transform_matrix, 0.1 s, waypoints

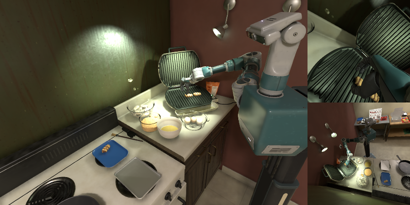R 300 -612 149, 8 -14 -99, 46 -87 16, 40, tips 15 19 124, 24 74 125, 7 74 125, -10 40 66, -22 39 59. Base. Camera 394 557 714, 11 -87 -49, -99 -9 -7
matrix: 0.886 0.457 0.077 0.300 0.463 -0.874 -0.143 -0.612 0.001 0.162 -0.987 0.149; gripper: 0.040; thumb: 0.015 0.019 0.124; index: 0.024 0.074 0.125; middle: 0.007 0.074 0.125; ring: -0.010 0.040 0.066; little: -0.022 0.039 0.059
base: 0.000 0.000 0.000

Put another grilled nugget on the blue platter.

matrix: 0.950 0.308 0.043 0.250 0.311 -0.938 -0.153 -0.656 -0.007 0.159 -0.987 0.141; thumb: 0.015 0.018 0.125; index: 0.024 0.075 0.125; middle: 0.007 0.075 0.125; little: -0.022 0.040 0.060
base: 0.000 0.000 0.001
